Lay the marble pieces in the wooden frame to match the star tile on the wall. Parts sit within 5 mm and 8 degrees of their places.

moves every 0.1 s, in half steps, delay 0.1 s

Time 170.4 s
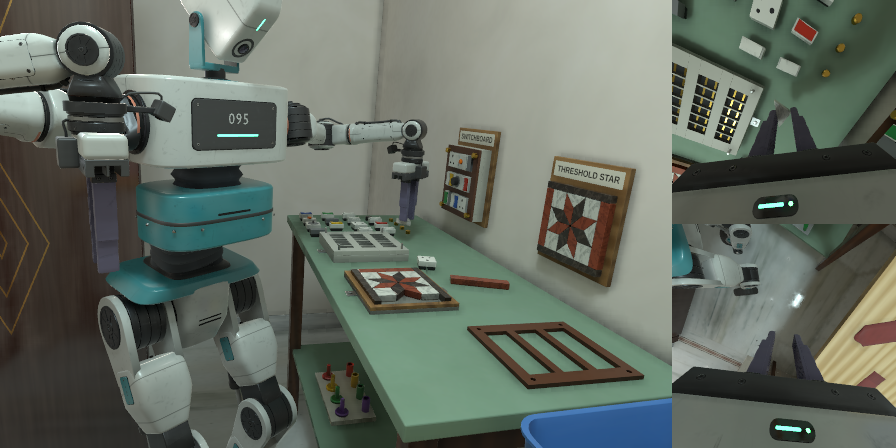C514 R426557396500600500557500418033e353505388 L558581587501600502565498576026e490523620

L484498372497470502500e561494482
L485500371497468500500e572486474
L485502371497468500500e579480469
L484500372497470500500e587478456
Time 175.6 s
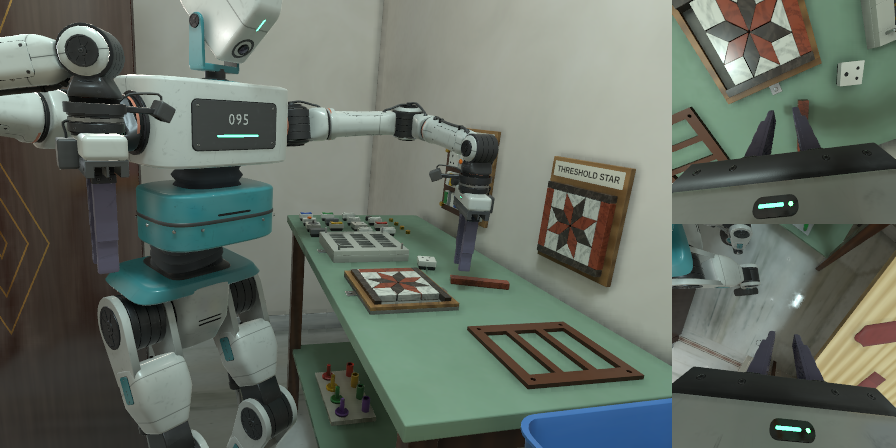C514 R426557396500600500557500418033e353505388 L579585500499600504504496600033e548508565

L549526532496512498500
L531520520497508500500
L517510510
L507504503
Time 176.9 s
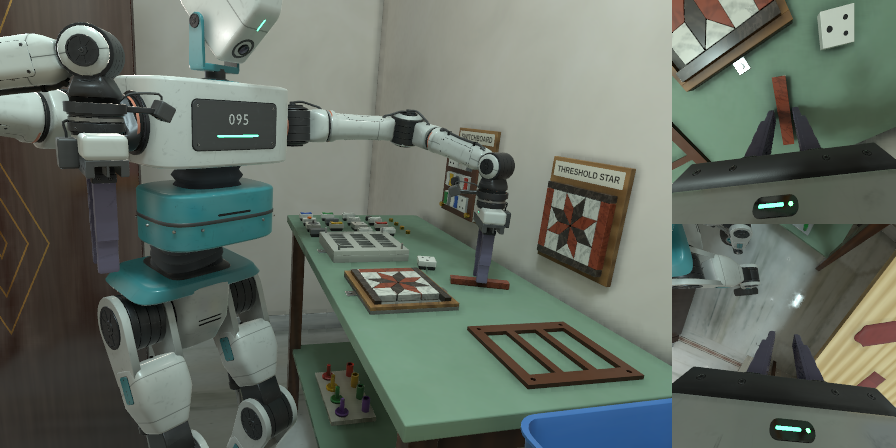C514 R426557396500600500557500418033e353505388 L591595508500600501514500599033e548512567

L500502500
hold
hold
hold
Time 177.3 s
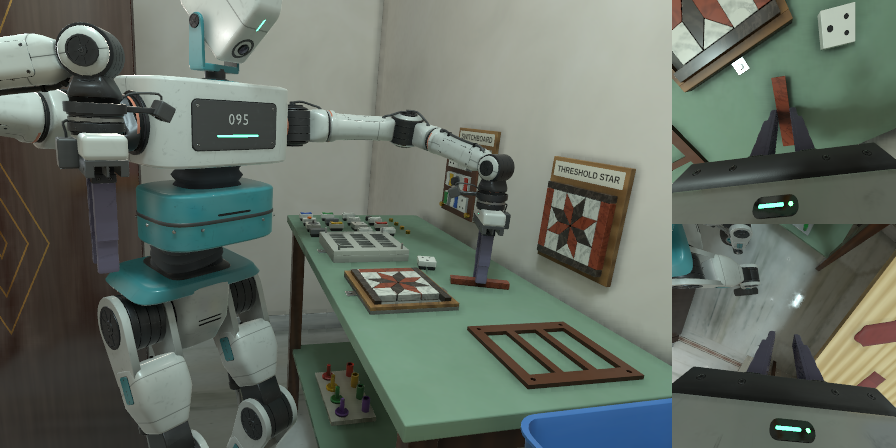C514 R426557396500600500557500418033e353505388 L591596508500600501514499599022e548512566

L500498500
L500488500
L500474500
L500462500
L498454497
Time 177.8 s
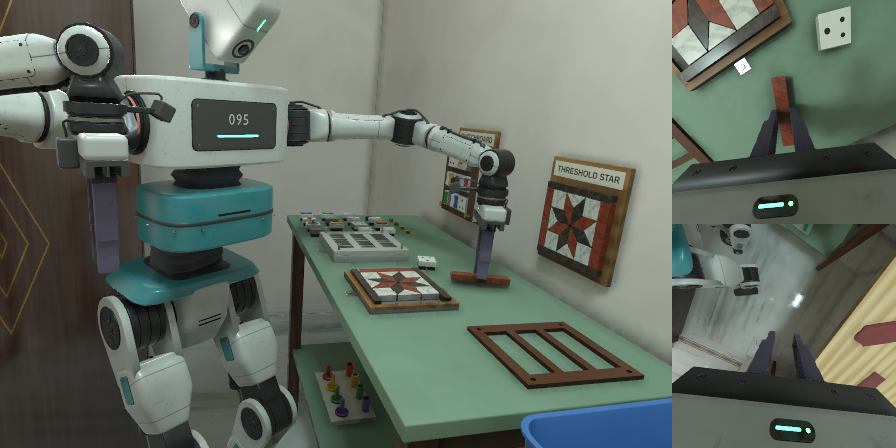C514 R426557396500600500557500418033e353505388 L591592508500600501514499599022e548512567

L486448488500496500500
L470452477500492500500
L451470461500490500500
L435488445500486500500e505488482
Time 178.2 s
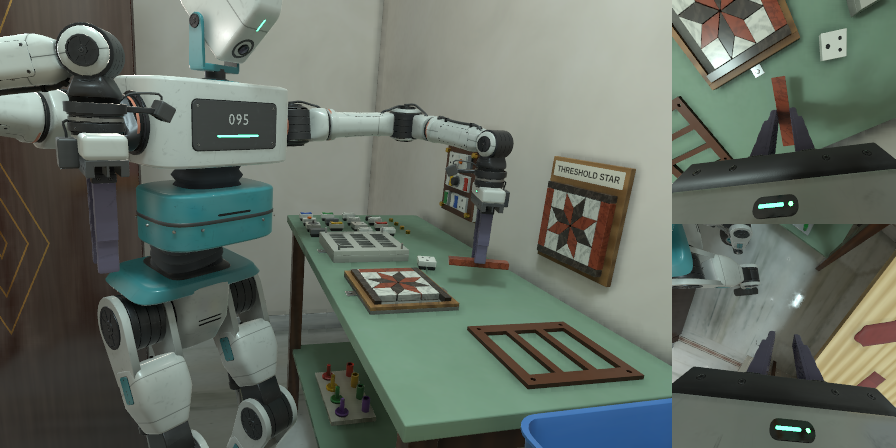C514 R426557396500600500557500418033e353505388 L587582504500600500509500600022e547509568

L423498435500482500500e506488477
L414500429500480500500e509494464
L411500428500480503500e509490457
L411502428500480503500
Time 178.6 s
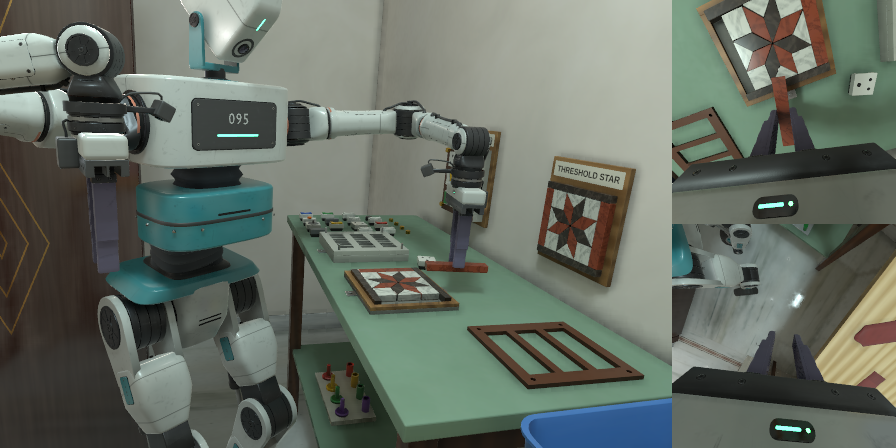C514 R426557396500600500557500418033e353505388 L569582489501600501496499600022e549507562

L415510430500480500500
L420520434498482501500
L435526445498486501500
L453526460498488501500
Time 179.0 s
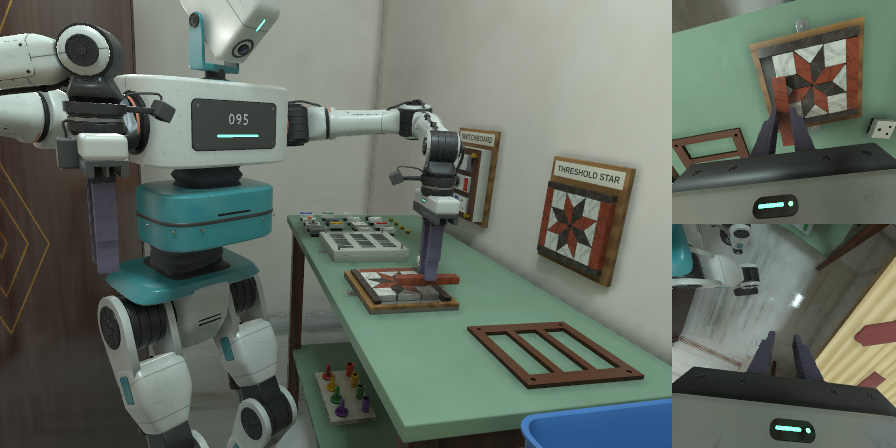C514 R426557396500600500557500418033e353505388 L551585474500600501482499598022e551506550

L470518475
L484510487498496501500
L494502495500498500500
hold
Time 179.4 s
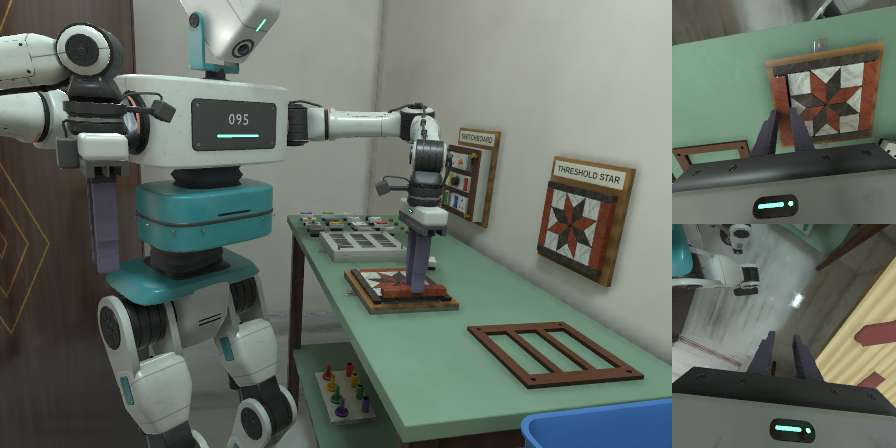C514 R426557396500600500557500418033e353505388 L545589470500600500477500597022e551508543

hold
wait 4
L500504500
L500508500
L500512500500498500500
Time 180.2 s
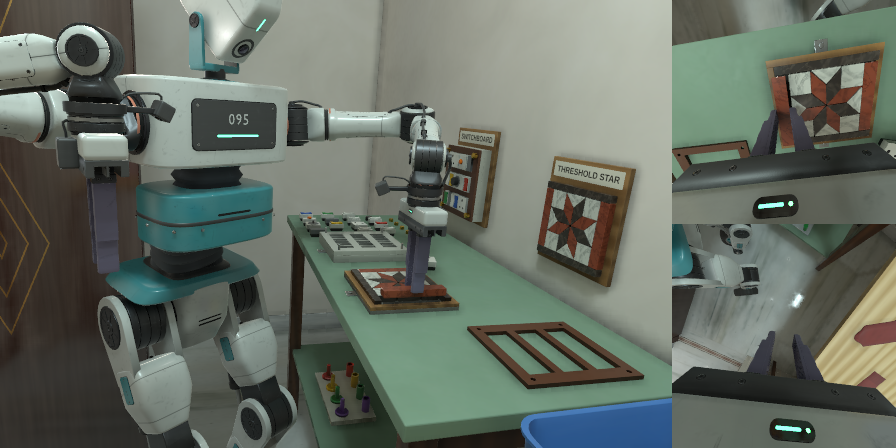C514 R426557396500600500557500418033e353505388 L545589469500600501477499597022e551508543

L498514501
L499510506e500494503
L499502508e500494507
L497500507
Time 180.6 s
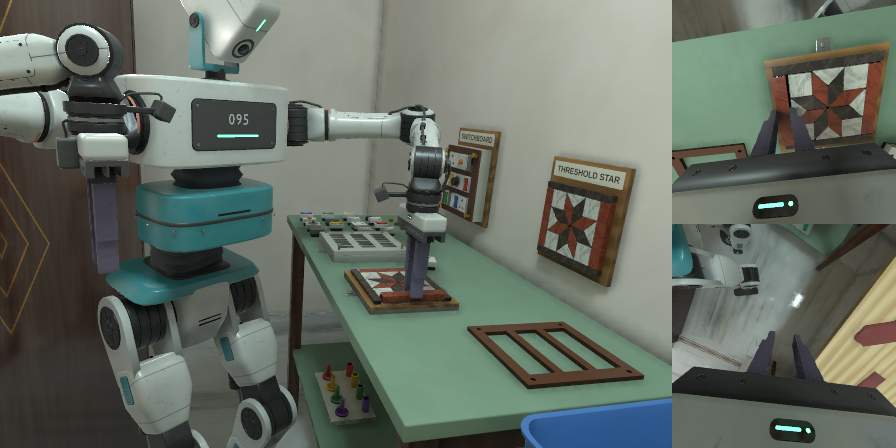C514 R426557396500600500557500418033e353505388 L545592470500600501476499597022e551509543

hold
L501506502
L500508500
hold
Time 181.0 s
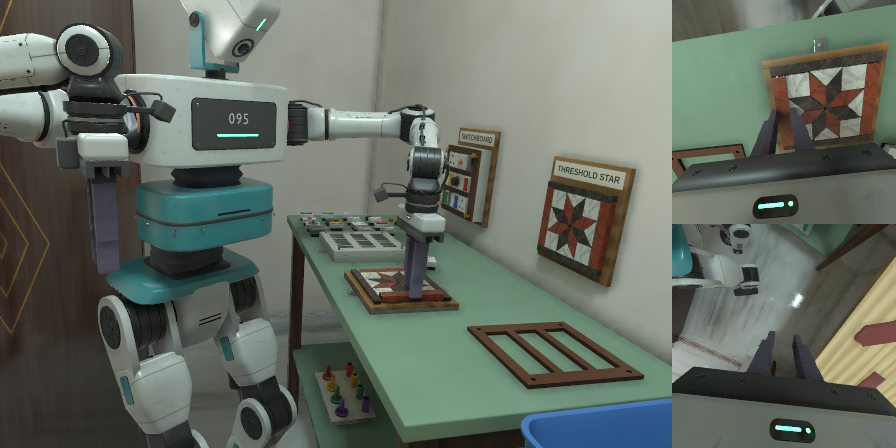C514 R426557396500600500557500418033e353505388 L545592471500600501476499597022e551509544

L502500499
hold
hold
L500500500500500500510
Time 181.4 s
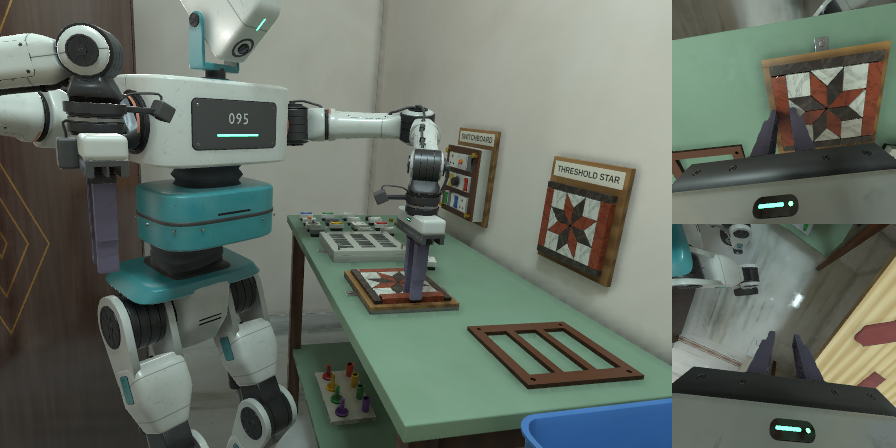C514 R426557396500600500557500418033e353505388 L545593471500600501476499597022e551509544

L500500500500500500507
hold
hold
L500498500
L500492500
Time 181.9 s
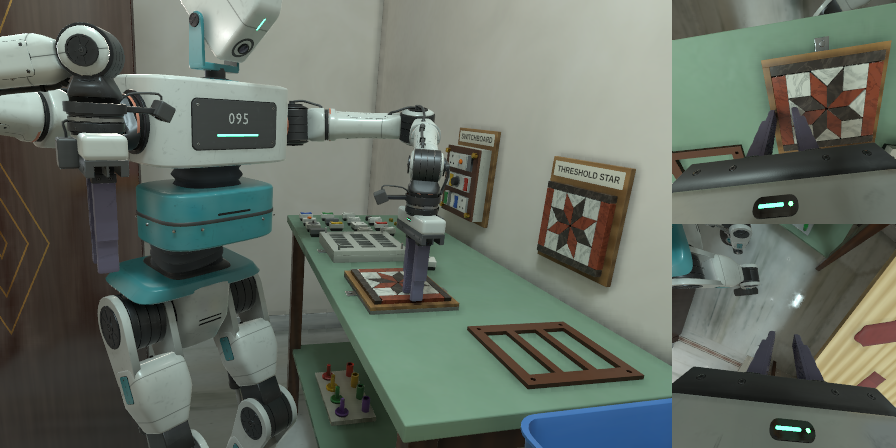C514 R426557396500600500557500418033e353505388 L545593471500600501476499597029e551509544

L498484504500500500540
L497474519500500500540
L493464539500500500540
L487444565500500500540
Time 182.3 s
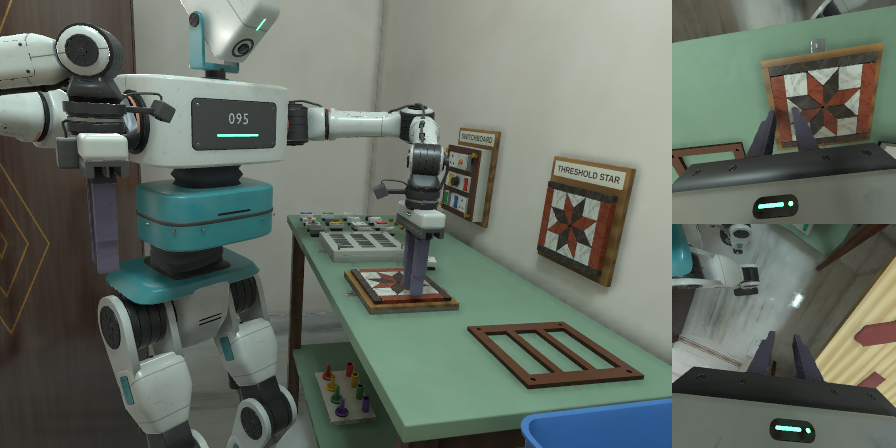C514 R426557396500600500557500418033e353505388 L545589473500600500476500597033e551508546

L483424587500500500525
L481408606
L478402615
L477406616
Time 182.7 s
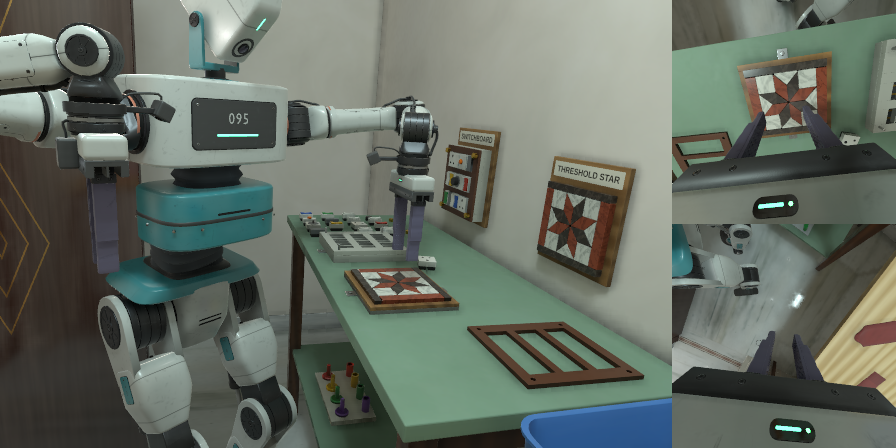C514 R426557396500600500557500418033e353505388 L541573491501600499476501597069e548504566

L478420608
L483454587
L488486567
L493500542
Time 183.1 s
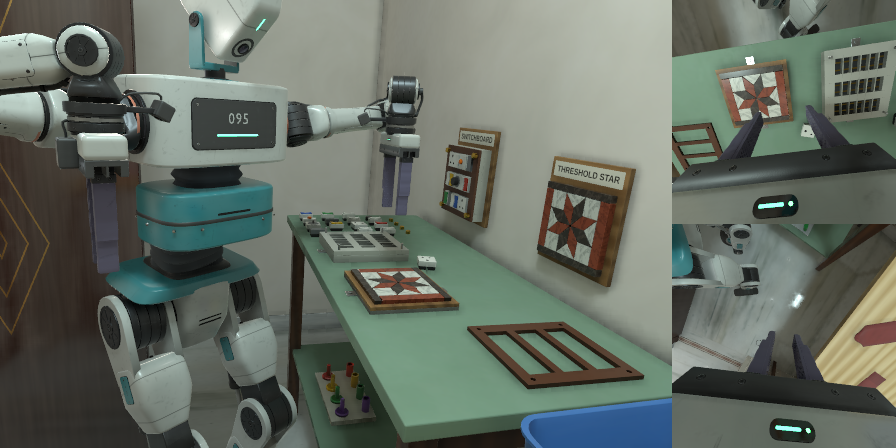C514 R426557396500600500557500418033e353505388 L537557513501600499476501597080e537505588

L496500522
L498500511
L500500503
hold
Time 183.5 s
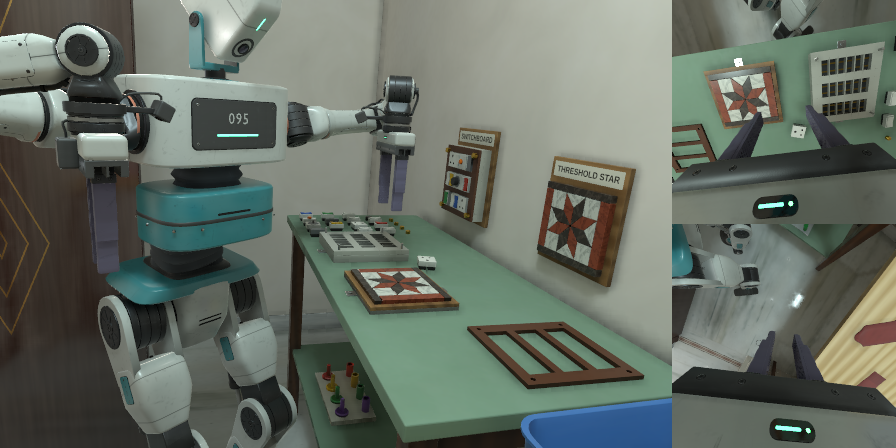C514 R426557396500600500557500418033e353505388 L535557520500600500476500597080e534507593

hold
hold
hold
hold
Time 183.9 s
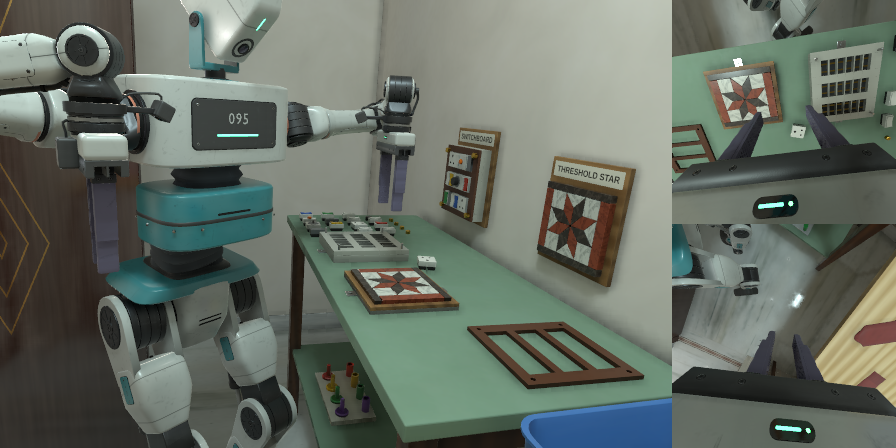C514 R426557396500600500557500418033e353505388 L535557520500600500476500597080e534507593

hold
hold
hold
hold
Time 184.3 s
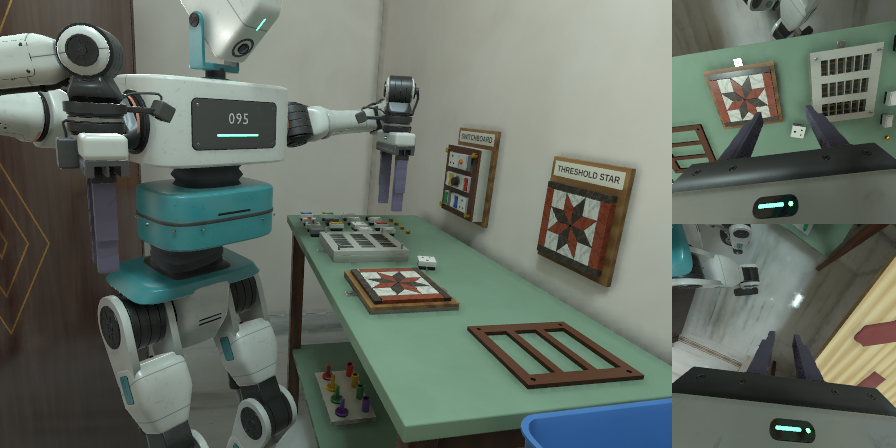C514 R426557396500600500557500418033e353505388 L535557520500600500476500597080e534507593

hold
hold
hold
hold
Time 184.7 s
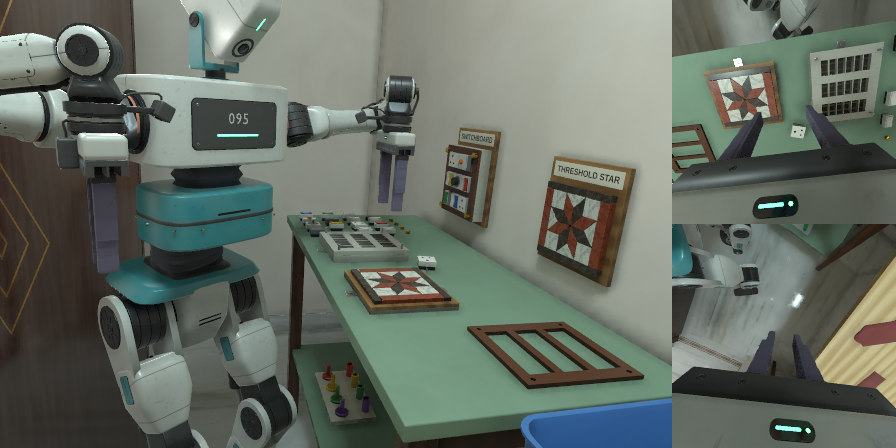C514 R426557396500600500557500418033e353505388 L535557520500600500476500597080e534507593

done
